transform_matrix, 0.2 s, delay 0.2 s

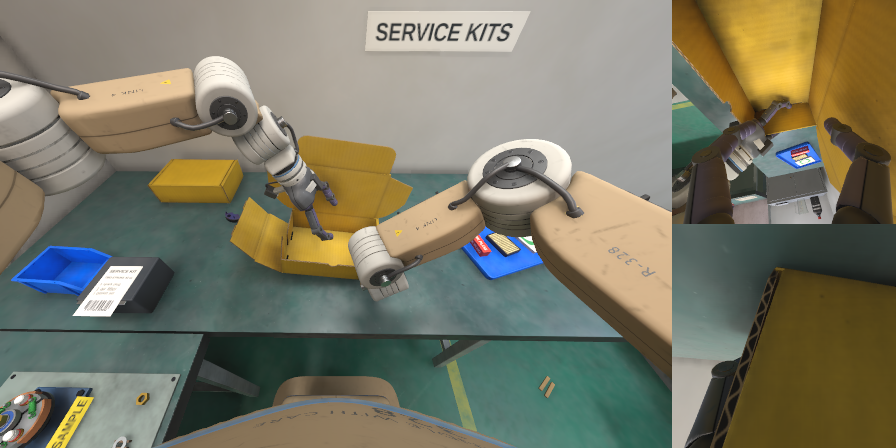R 473 -100 815, 75 -6 -66, 4 100 -5, 5, tips 0 -14 146, 0 7 142. L 454 14 953, 8 -44 -89, 99 -10 14, 80, tips 0 56 146, 0 -41 146. Base. Head 0 48. Camera 101 1 1332, 67 0 -75, 0 -100 0
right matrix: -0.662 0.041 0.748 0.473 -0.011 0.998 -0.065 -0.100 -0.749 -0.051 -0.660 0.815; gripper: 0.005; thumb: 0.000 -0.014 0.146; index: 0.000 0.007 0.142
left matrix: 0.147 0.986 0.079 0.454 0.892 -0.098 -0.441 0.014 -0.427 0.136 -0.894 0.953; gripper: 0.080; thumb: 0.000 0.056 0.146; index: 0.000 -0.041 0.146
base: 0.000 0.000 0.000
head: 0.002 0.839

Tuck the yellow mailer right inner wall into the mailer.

right matrix: -0.644 0.035 0.764 0.473 -0.010 0.998 -0.054 -0.100 -0.765 -0.042 -0.643 0.805; gripper: 0.000; thumb: 0.000 -0.005 0.142; index: 0.000 0.004 0.142
left matrix: 0.152 0.985 0.077 0.459 0.889 -0.102 -0.447 -0.016 -0.433 0.136 -0.891 0.946; gripper: 0.073; index: 0.000 -0.033 0.147
